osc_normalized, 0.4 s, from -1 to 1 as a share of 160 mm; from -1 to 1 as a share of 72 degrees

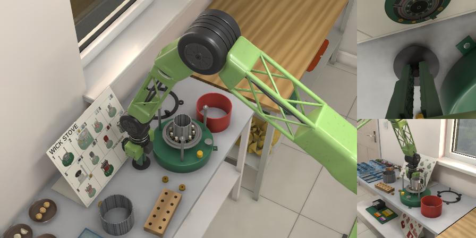R 896 39 1, 0 0 -100, 1 -100 0, 11. Base. Camera 246 886 1445, 33 -57 -75, -86 -51 0

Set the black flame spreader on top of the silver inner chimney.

[-0.003, -0.004, 0.374, 0.000, 0.000, 0.000, 1.00, 0.000, 0.000, 0.000]
